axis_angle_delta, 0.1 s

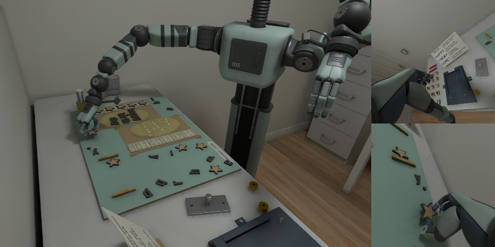R 583 -442 30, 0 0 -100, 99 10 0, 12, tips 14 22 91, 14 56 92, 5 37 56, -8 35 49. L 505 294 347, 0 0 -100, -100 0 0, 81, tips 13 10 103, 18 -89 104, 3 -89 105, -11 -90 102. Base. Camera 1115 298 584, -75 -43 -50, -52 85 5

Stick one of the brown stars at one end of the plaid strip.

right position: -0.3 0.8 0.0; rotation: 0.02 0.03 -1.00 2.0; gripper: 0.9; thumb: 0.0 0.2 -0.1; index: 0.0 -0.4 -0.1; middle: 0.0 0.0 0.0; ring: 0.0 0.0 0.0
left position: 0.0 0.0 0.0
base: 0.0 0.0 0.0
